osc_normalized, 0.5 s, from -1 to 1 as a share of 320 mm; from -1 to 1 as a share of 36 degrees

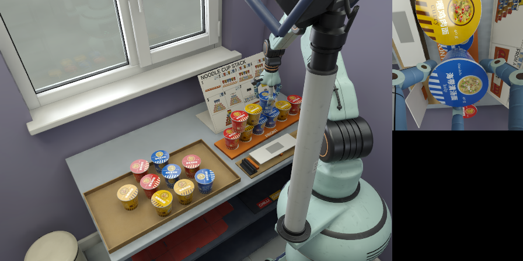R 502 -237 190, 0 0 -100, 82 -57 0, 68, tips 0 -41 146, 38 22 146, -36 21 146. Base. Camera -333 659 1014, 65 -39 -65, -55 -84 -4

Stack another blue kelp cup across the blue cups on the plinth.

[-0.001, 0.001, -0.048, 0.000, 0.000, 0.000, 0.24, 0.000, 0.000, 0.000, 0.000, 0.000, 0.000, 0.000, 0.000, 0.000, 0.000, 0.000, 0.000]
